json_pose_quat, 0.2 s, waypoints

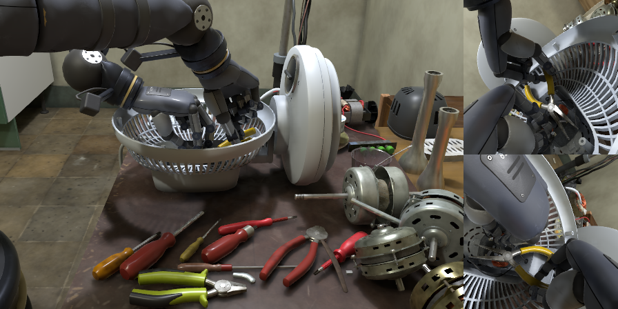R 698 2 92, 32 -26 -91, 27 95 -17, 1, tips 16 36 124, 16 59 126, 6 45 63, -11 43 56, -22 42 51. L 627 51 50, 39 5 -92, -92 1 -39, 0, tips 14 -40 123, 23 -48 125, 6 -57 125, -10 -41 60, -22 -40 54. Camera 666 -646 396, 3 89 -45, 100 -2 2
{"right": {"position": [0.698, 0.002, 0.092], "rotation": [0.181, 0.119, 0.970, -0.111], "gripper": 0.001, "thumb": [0.016, 0.036, 0.124], "index": [0.016, 0.059, 0.126], "middle": [0.006, 0.045, 0.063], "ring": [-0.011, 0.043, 0.056], "little": [-0.022, 0.042, 0.051]}, "left": {"position": [0.627, 0.051, 0.050], "rotation": [0.160, -0.692, 0.692, -0.125], "gripper": 0.000, "thumb": [0.014, -0.040, 0.123], "index": [0.023, -0.048, 0.125], "middle": [0.006, -0.057, 0.125], "ring": [-0.010, -0.041, 0.060], "little": [-0.022, -0.040, 0.054]}}

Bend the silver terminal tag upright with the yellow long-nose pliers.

{"right": {"position": [0.701, 0.003, 0.093], "rotation": [0.190, 0.116, 0.969, -0.109], "gripper": 0.000, "thumb": [0.016, 0.046, 0.121], "index": [0.018, 0.047, 0.122], "ring": [-0.011, 0.043, 0.055], "little": [-0.022, 0.042, 0.050]}, "left": {"position": [0.625, 0.054, 0.035], "rotation": [0.152, -0.694, 0.694, -0.116], "thumb": [0.016, -0.041, 0.122], "index": [0.022, -0.046, 0.124], "middle": [0.006, -0.051, 0.124], "little": [-0.021, -0.040, 0.054]}}
